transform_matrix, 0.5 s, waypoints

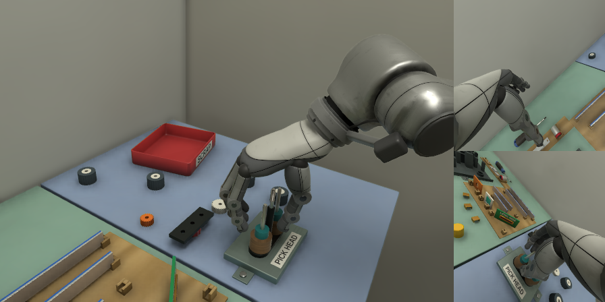R 504 -240 915, 1 1 -100, 80 60 1, 38, tips 14 23 134, 25 77 135, 6 78 135, -11 78 132. L 649 183 1101, 0 0 -100, -100 0 0, 104, tips 9 10 133, 25 -112 135, 6 -113 135, -11 -113 131. Base. Camera 302 77 1220, 58 -67 -48, -74 -67 5
right matrix: -0.598 0.802 0.009 0.504 0.802 0.598 0.012 -0.240 0.004 0.014 -1.000 0.915; gripper: 0.038; thumb: 0.014 0.023 0.134; index: 0.025 0.077 0.135; middle: 0.006 0.078 0.135; ring: -0.011 0.078 0.132
left matrix: 0.001 -1.000 -0.003 0.649 -1.000 -0.001 0.001 0.183 -0.001 0.003 -1.000 1.101; gripper: 0.104; thumb: 0.009 0.010 0.133; index: 0.025 -0.112 0.135; middle: 0.006 -0.113 0.135; ring: -0.011 -0.113 0.131
base: 0.000 0.000 0.000

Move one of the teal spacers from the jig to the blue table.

right matrix: -0.598 0.802 0.011 0.504 0.802 0.597 0.013 -0.240 0.004 0.017 -1.000 0.905; gripper: 0.033; thumb: 0.015 0.029 0.134; index: 0.025 0.073 0.135; middle: 0.006 0.074 0.135; ring: -0.011 0.073 0.132
left matrix: 0.001 -1.000 -0.002 0.648 -1.000 -0.001 0.000 0.183 0.000 0.002 -1.000 1.101
base: 0.000 -0.001 0.000
